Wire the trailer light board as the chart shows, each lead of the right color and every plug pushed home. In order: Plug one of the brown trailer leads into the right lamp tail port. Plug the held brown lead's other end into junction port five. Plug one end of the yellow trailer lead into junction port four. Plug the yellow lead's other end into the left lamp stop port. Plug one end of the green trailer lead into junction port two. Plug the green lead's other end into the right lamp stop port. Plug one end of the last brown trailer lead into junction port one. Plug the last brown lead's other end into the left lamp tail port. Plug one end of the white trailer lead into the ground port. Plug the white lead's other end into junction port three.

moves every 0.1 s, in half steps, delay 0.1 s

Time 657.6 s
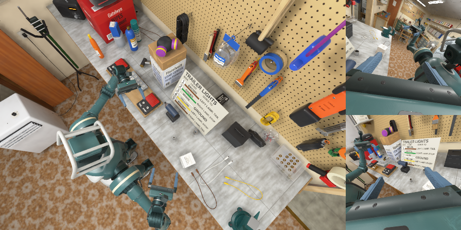C571 R493731252516530594598503482110e486787180 L446728347544518412416475453110e383782391

hold
R500496500 L500496500
R500484500e500484500 L500484500e500484500
R500468500e500468500 L500468500e500468500
R500454500e502454500 L500454500e502456500
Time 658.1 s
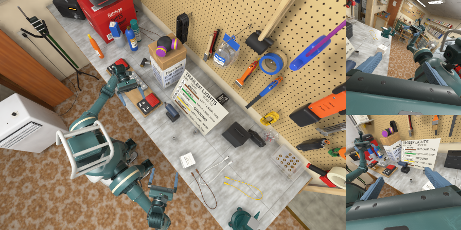C571 R493728252516530594598503482110e486785180 L446725347544518412416475453110e383781391

R500450500e502448498 L500450500e504452501
R500452500e502452498 L500452500e502452500
R500460500e500460500 L500460500e500458500
R500462500e500462500 L500460500e500460500
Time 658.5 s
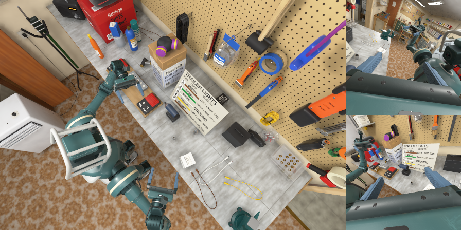C571 R493718252516530594598503482110e486774179 L446715347544518412416475453110e384770391

R500464500e500464500 L500464500e498464500
R500462500e500462500 L500464500e500464500
R500464500e500464500 L500464500e500464500
R500468500e498470502 L500468500e498466500
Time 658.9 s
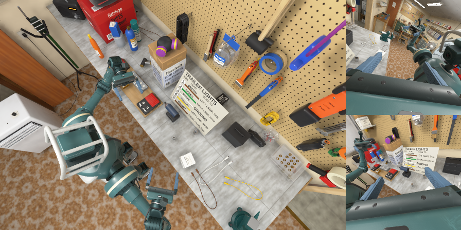C571 R493709252516530594598503482110e486766179 L446707347544518412416475453110e384762391

R500482500e495482503 L500480500e494478499
R500494500 L500494500
hold
hold
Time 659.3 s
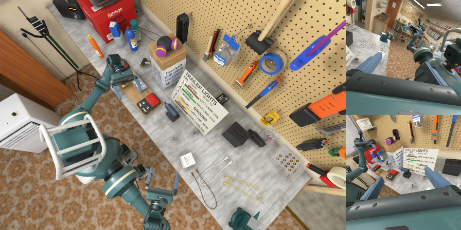C571 R493706252516530594598503482110e486762180 L446703347544518412416475453110e383757391

hold
hold
R508520499498504512460
R518546499498510524460
R530570501498514536460
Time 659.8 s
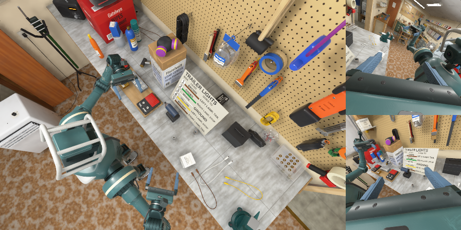C571 R493708252516531594598507481105e485763180 L446703347544518412416475453110e383757391

R540586501497518546460
R549596500496522550460
R551600498496522548460e445554499
R557602499498524546461
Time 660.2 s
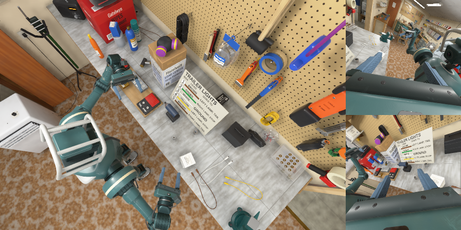C571 R502726252517538591588536468069e478775181 L446703347544518412416475453110e383757391

R561600500498526546500
R565598500497526544500
R569596501497526542500
R571596501497526542500
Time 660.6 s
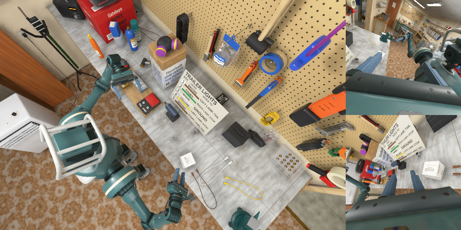C571 R514748252519546587563563454033e467784181 L446703347544518412416475453110e383757391

R573594500495528544500
R575590500495530544500
R575584502495530542500
R571580501493532541500
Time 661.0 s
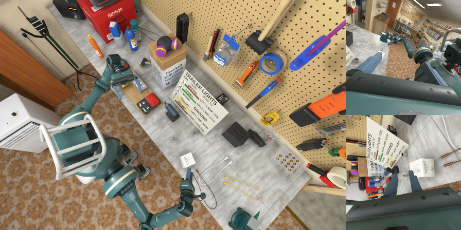C571 R530769252519555582528577442030e465783180 L446703347544518412416475453110e383757391

R569574501491532541500
R565566500491532541500
R559558501489532543500
R551552500487530542500
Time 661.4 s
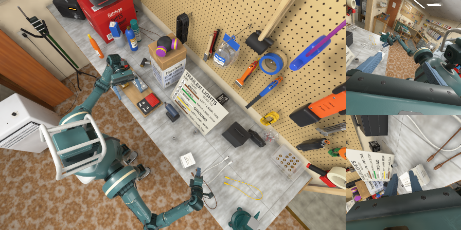C571 R544787253517565574489576435030e473778180 L446703347544518412416475452110e383757391

R542544501487528542500
R533536499487528542500
R522528500485528542500
R511522498483526544500e543462519
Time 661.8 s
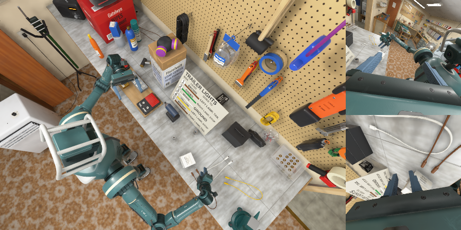C571 R553797253508577563452559435030e484768181 L446703347544518412416475452110e383757391

R501514496483524544500e540474527
R488508496484522546500e532484528
R478504496484518546500e526492527
R472504495487514540500
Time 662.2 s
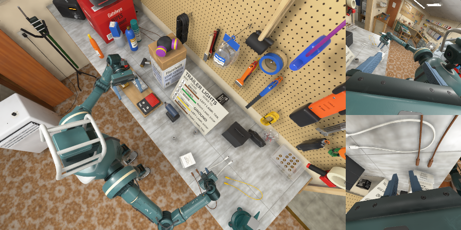C571 R554801252494584553428533440030e492762186 L446703347544518412416475453110e383757391

R470504497489510533500
R476508498492506523500
R484514499495504515500
R492510501499502508500
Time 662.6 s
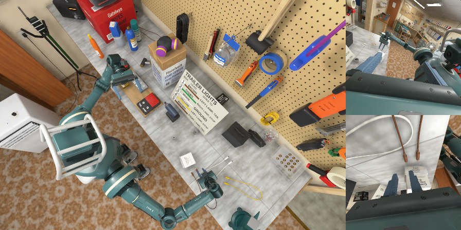C571 R547802251474585546416504446030e495762190 L446703347544518412416475453110e383757391

R496504499
hold
R500500500500500500500
hold
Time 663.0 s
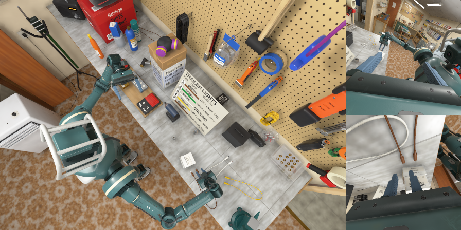C571 R546804251471584546415500447030e495762190 L446703347544518412416475453110e383757391

R500502500
R498514500500498500500
R496526499
R494536497500496500500
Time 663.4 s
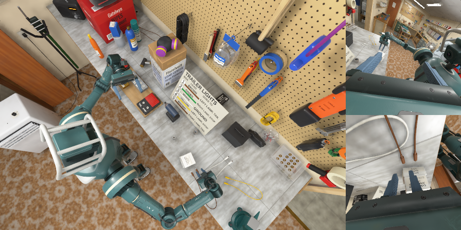C571 R546804251471584546415500447030e495763191 L446703347544518412416475453110e383757391

R494542497
R496540497
R498532500
R500526500
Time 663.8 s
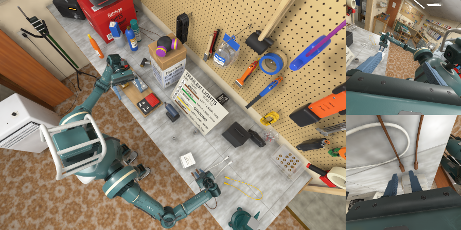C571 R545813250470584545417500445030e494765191 L446703347544518412416475453110e383757391

R500522500
R500516500
R500512500
R500512500
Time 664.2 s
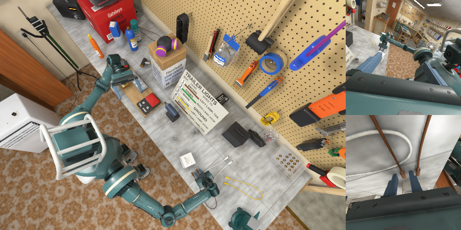C571 R544818251470584546417500445030e494767192 L446703347544518412416475453110e383757391

R500510500
hold
hold
R500506500500498502470
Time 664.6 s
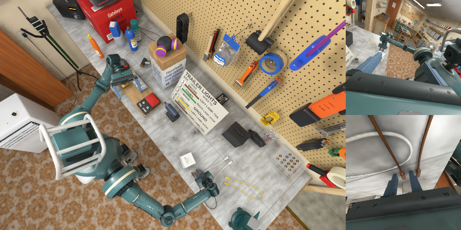C571 R545818251470584546417500445030e494768192 L446703347544518412416475453110e383757391

R498502500
R500500502
hold
hold
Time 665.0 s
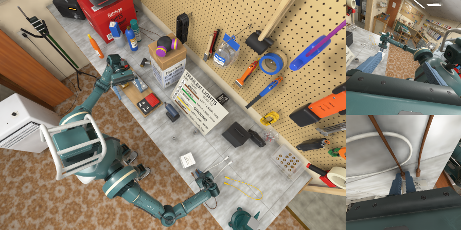C571 R544818250469584545417499444011e494768192 L446703347544518412416475453110e383757391

hold
hold
hold
R500470500500500498500 L502504500500500500460
R500438500e502478488 L504508501502498502460
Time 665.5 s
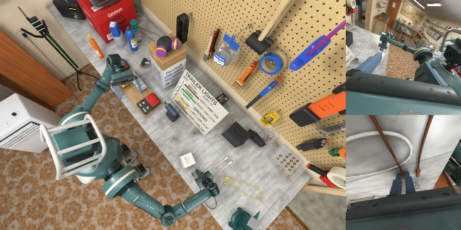C571 R544818251469584545417500444010e494768192 L446703347544518412416475453110e383757391

R498406502501496496500e506470489 L506514501501496504460
R495386505503494496500 L508518503501496504460
R493376505503494494500 L510522504501496504460
R491378507505492495500 L512524504503496507460
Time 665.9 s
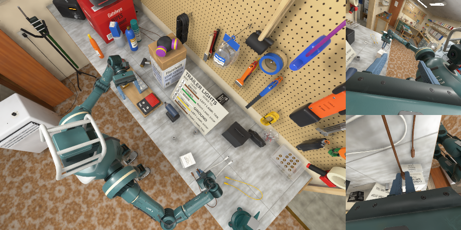C571 R544796251471584545418503442010e495761189 L448706347546520413418473450079e382758391

R486378510505490493500e513452496 L514526502503496507466
R484380512506488491500e511454498 L514526502503496505500
R478380513508488489500e511450498 L514528502503494505500
R471382514508486489500e510456502 L516530501501494504500
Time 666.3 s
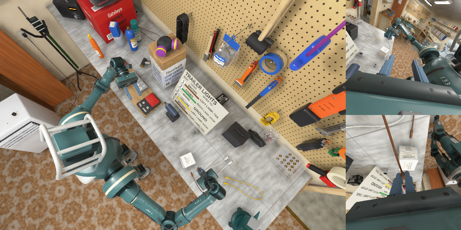C571 R541769253473584547424511436010e498750188 L451712348547524415420471447043e381759391

R465384515508484487500e513462508 L516532499501496504500
R463388518511480484500e516470515 L518532499503496505500
R456390521511476482500e515472517 L518534499503496505500
R447392524511474480500e517468519 L518536499503494505500
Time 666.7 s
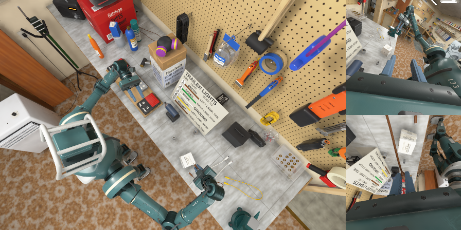C571 R534744257476584549435523428010e500742189 L455719348550528418423469444041e380762390

R441396527514472478500e517468521 L519538497503494505500
R434400530514468474500e516464525 L519540495503494505500e496508497
R430406531515464472500e514458525 L519542493503494505500e497518495
R425410534515462470500e512456526 L518546491503494505500
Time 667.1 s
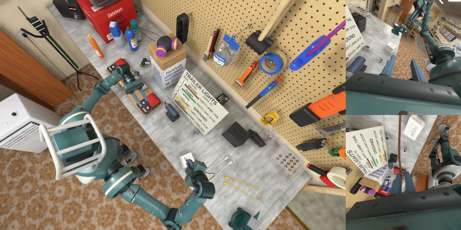C571 R520721263480584551459541418010e504734194 L459728347552531421427468440041e379765389

R423416536516460466500e511450530 L518546489503494505500
R423424538516458466500e509448532 L516546490503492505500
R426434541514456466500e507448534 L514546488505492505500
R428442541512456465500e504448535 L514544488505492505500
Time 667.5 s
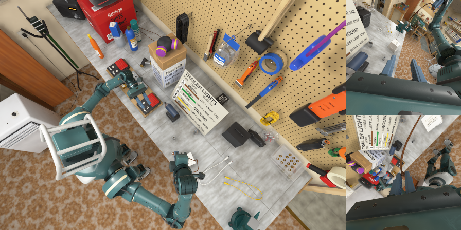C571 R506705270484582555492554416010e506724201 L462737345554535424431467436041e378769388

R432450542512458465500e501450533 L510544487505494505500
R436454544512458463500e502454539 L508546487506492503500
R442462547510460461500e499452542 L508548487506492503500
R445468550508460461500e494452537 L506546489506492503500
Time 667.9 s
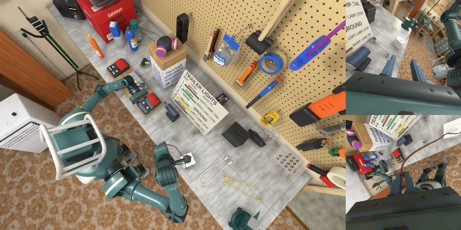C571 R489693281489581557539556427010e507713209 L465748342558540429437468430041e376772387

R451472551509462459500 L504548488506492501500
R457476554509464459500 L502550486508490501500
R462484559509464457500 L500552486510490502500
R469490564511468455500 L496554487510490500500
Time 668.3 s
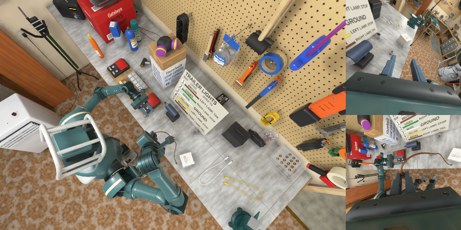C571 R479687293498580560573542446010e506703219 L466759339562545436442471424041e372776385

R480498570514472454500 L492560489512490498500
R487506577516474454500 L488566488514490498500
R503524584522478455500 L484574489519488497500
R516538588527482458500 L479582492521488493500
